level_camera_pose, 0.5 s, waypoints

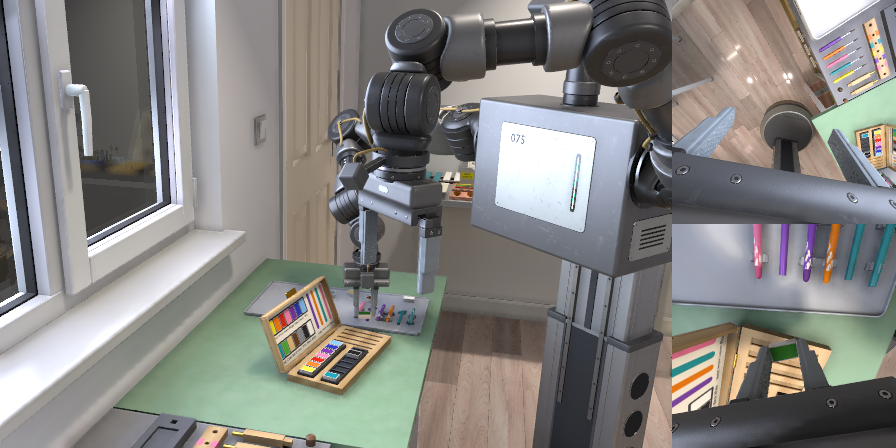R 84 685 1524, 0 100 0, 100 0 5, 30. L 81 298 796, 0 100 0, -53 0 85, 110. Base. Camera 756, 1 29 96, 100 -2 0
R521671631500600500600500505030 L520575449500600500447500585110 B500500500

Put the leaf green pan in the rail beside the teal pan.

R507672584500600500593500464028
